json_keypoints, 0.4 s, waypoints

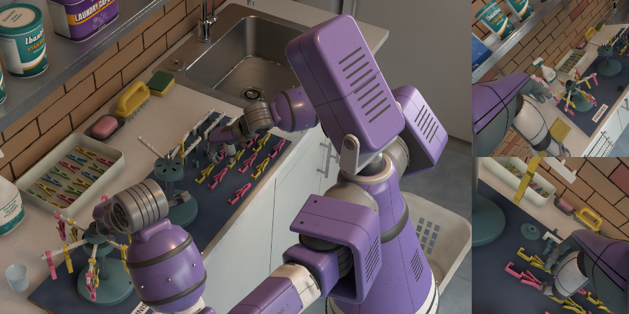R 481 -231 65, 0 0 -100, 100 -3 0, 19, tips 15 30 124, 23 64 125, 6 64 125, -10 40 66. L 329 399 449, 0 0 -100, -92 39 0, 90, tips 15 6 124, 23 -99 125, 6 -99 125, -10 -40 66. Base. Camera -263 1072 1477, 35 -65 -68, -88 -48 1
{"right": {"points": [481.0, -230.7, 184.8, 461.4, -230.7, 64.8, 500.8, -232.0, 64.8], "thumb": [14.8, 29.6, 124.0], "index": [23.2, 63.8, 125.3], "middle": [5.8, 64.2, 125.2], "ring": [-10.2, 39.9, 66.1]}, "left": {"points": [328.9, 398.9, 568.9, 278.2, 420.3, 448.9, 379.6, 377.3, 448.9], "thumb": [15.2, 5.7, 124.0], "index": [23.5, -99.4, 125.3], "middle": [6.2, -99.3, 125.0], "ring": [-9.9, -40.5, 66.0]}, "base": [0.0, 0.0, 0.000]}

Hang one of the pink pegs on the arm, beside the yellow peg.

{"right": {"points": [480.5, -230.7, 146.7, 461.2, -230.0, 26.7, 500.4, -231.5, 26.8], "thumb": [14.8, 30.2, 124.0], "index": [23.2, 63.6, 125.3], "middle": [5.8, 64.3, 125.2], "ring": [-10.2, 39.9, 65.8]}, "left": {"points": [328.5, 399.0, 569.2, 277.4, 420.5, 449.1, 379.6, 377.2, 449.2], "thumb": [15.2, 5.6, 124.0], "index": [23.5, -99.0, 125.7], "middle": [6.1, -99.6, 125.7], "ring": [-9.8, -40.6, 66.3]}, "base": [0.0, -0.1, 0.000]}
